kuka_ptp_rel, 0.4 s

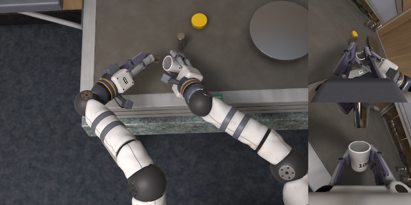R joints 139 -12 69 49 89 48 2, 629 141 83, 78 29 -56, 62 -46 63, 44. L joints 159 -5 -41 75 100 -78 -50, 610 225 151, 68 -64 -35, -25 -66 71, 23. Torso joints 400. Camera 77 149 1247, 34 5 -94, -2 -100 -6

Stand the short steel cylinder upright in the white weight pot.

R: PTP_REL {A1 -0.01, A2 -0.09, A3 0.15, A4 -0.33, A5 0.06, A6 0.40, A7 -0.70}
R: GRIP(34.4)
L: PTP_REL {A1 -0.02, A2 -1.01, A3 1.67, A4 2.30, A5 1.34, A6 0.96, A7 -2.05}
L: GRIP(0.0)
